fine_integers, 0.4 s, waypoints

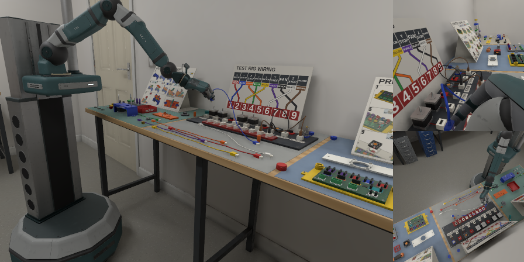R 708 337 137, 26 69 -68, 95 -32 5, 4, tips 15 33 125, 16 59 127, 7 45 63. Base. Camera 1189 -719 297, -45 85 -27, 88 47 3
70840,33726,13716,-20433,-15068,-9380,361,1543,3337,12471,1608,5930,12658,673,4467,6283,0,0,0

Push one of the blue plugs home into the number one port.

70973,31803,9476,-20676,-14845,-9471,0,1697,4475,12148,1747,4909,12348,669,4469,6359,-16,0,-2
